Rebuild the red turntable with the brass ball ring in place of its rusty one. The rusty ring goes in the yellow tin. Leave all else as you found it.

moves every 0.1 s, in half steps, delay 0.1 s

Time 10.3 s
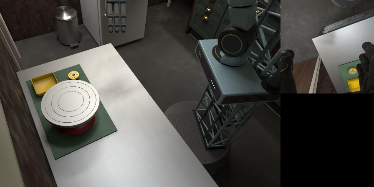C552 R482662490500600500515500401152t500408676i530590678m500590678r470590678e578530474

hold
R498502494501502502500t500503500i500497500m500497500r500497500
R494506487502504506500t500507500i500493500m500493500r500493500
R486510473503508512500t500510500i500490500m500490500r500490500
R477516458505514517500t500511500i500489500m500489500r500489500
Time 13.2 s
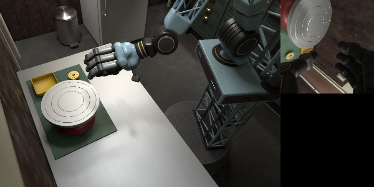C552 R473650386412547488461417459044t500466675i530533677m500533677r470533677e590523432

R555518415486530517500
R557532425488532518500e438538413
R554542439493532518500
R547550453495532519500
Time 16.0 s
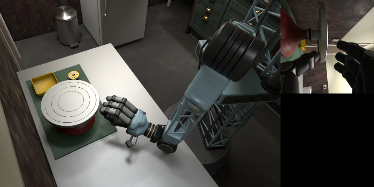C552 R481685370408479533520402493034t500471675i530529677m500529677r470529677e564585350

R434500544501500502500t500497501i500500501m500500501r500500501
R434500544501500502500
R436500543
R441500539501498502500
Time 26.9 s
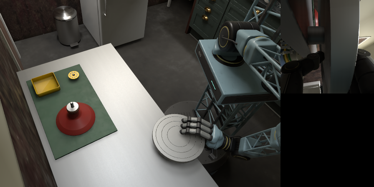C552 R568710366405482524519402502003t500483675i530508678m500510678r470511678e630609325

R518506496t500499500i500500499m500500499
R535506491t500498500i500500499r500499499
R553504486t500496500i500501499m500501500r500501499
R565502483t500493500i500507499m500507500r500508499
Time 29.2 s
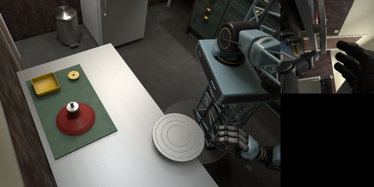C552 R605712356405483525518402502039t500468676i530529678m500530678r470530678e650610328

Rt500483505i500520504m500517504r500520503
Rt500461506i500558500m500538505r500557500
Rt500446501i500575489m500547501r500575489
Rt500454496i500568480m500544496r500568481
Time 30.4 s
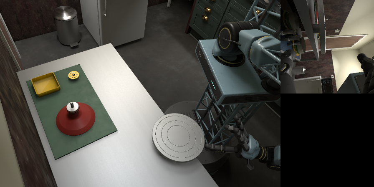C552 R605711356405485526516401504148t500412676i530622660m500584678r470624657e649608329

R504450498483510481500t500510500m500489500e456404528
R504442498481512476500t500509499m500489500e430392535
R497436497480512474500t500507499m500489500e414386544
R491436500479512476500t500506499m500489500e423386553
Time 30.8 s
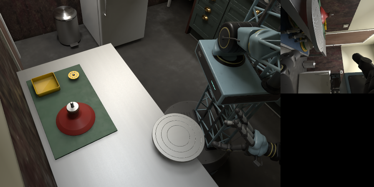C552 R606700356406504533501401516124t500424676i530622660m500571678r470625657e640589334

R483438501479514476500t500506500m500488500e437390565
R472440501482512478500t500507500m500488500e441392574
R462440503482512478500t500508500m500488500
R450444506482512478500t500509500m500489500
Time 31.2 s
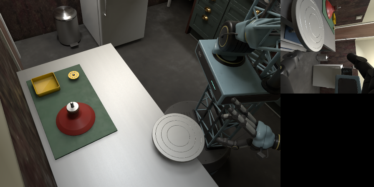C552 R601688357411526539486406530104t500430676i530622660m500557678r470625657e625565348

R442450508480512478500t500510500m500488496
R428458510480510478500t500510500m500495500
R413468510482510478500t500510500m500495497
R402478510482510479500t500510500m500498498
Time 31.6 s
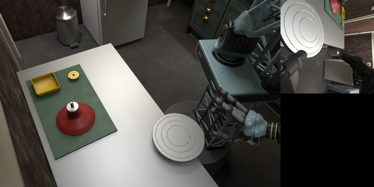C552 R588679358421546541474415546082t500440676i530622660m500546677r470625657e612545368

R396488512482510479500t500509500
R393490514482510479500t500509496
R391490515482510479500t500502500m500496499
R390490513480510480500t500508499i500500499m500486496r500497503
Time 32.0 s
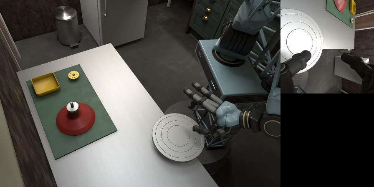C552 R566677361433563540466426558069t500451675i530622660m500543674r470625657e601534388

R392492512481508482500t500503497i500503497m500501500r500499500
R391492515483508481500t500508498i500502498m500495499r500498501
R391492515483508481500t500501497i500503497m500508502r500502498
R391494515483508481500i500503497
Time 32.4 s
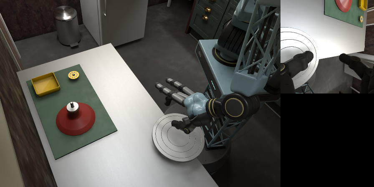C552 R543676364446577535460440569059t500456673i530620661m500538673r470622658e594529404

R391496515484508483500
R391500515485508485500i500503497m500503500e467500523
R391502515485508485500i500503497
R393502514485506485500i500503497
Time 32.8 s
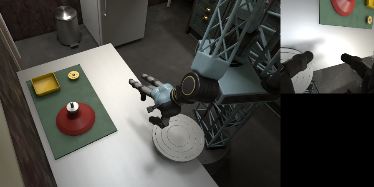C552 R521676367459587529458454578065t500455672i530618663m500543674r470625657e587528412

R391500515485506487500i500504497
R391500515487508486500
R391502515487508484500
R392504517485508485500i500505496
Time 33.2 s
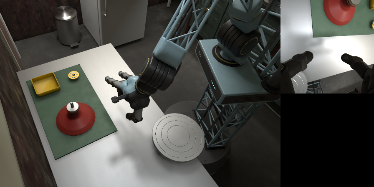C552 R498676369472593522458467585065t500455672i530619662m500544674r470625657e575531416

R390502517485506485500i500505496
R392502517485506485500i500504496e425534524
R392502517485508485500
R393502516487508486500i500503497
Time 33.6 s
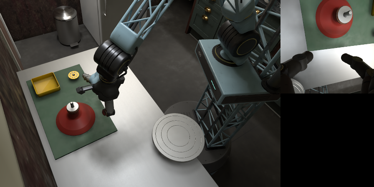C552 R475677372484598513459482590065t500455672i530622659m500544674r470625657e559537421

R392502518487508486500i500503497
R400504515485508487500
R411504515486506489500e419560550
R430502511490504491500e433554551
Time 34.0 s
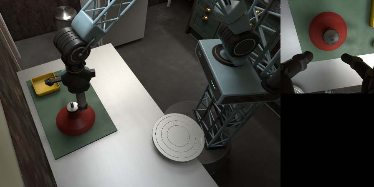C552 R454678375496600504464495593065t500455672i530621660m500544674r470625657e541548428

R454502509493504494500i500503497e453540538
R477500503497502497500e476522519
hold
R498500501i500503497
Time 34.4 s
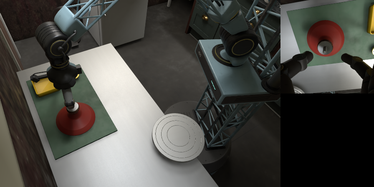C552 R445678376500600500465500594065t500455672i530620661m500544674r470625657e531557436

hold
Ri500503497
Ri500503497
Ri500503497
R502500499i500503497
hold
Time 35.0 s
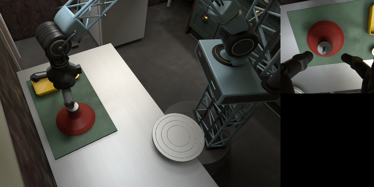C552 R445678376500600500465500594065t500455672i530617664m500544674r470625657e530557436

R502498499i500505496
Ri500506495
hold
R502504499t500501497i500507494m500498497
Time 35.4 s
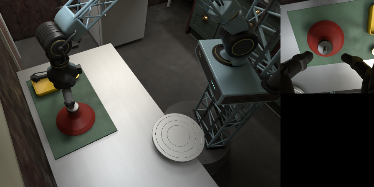C552 R445678376500600500465500594065t500455672i530618663m500544674r470625657e531557436

R505522496t500505492m500495492e489510509
R510542493e479520518
R508552494t500504493m500496492e473528523
R505550496t500502496m500497495e473530523
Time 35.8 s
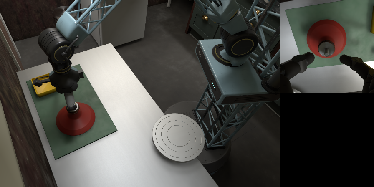C552 R447684375500600500465500594056t500459665i530624657m500538667r470625657e528559437

R503544497e473530523
R500536500t500501498e475528524
R500528500498502501500t500500503i500499501m500495498r500498502
R500520500t500498503i500500499m500501500r500500501
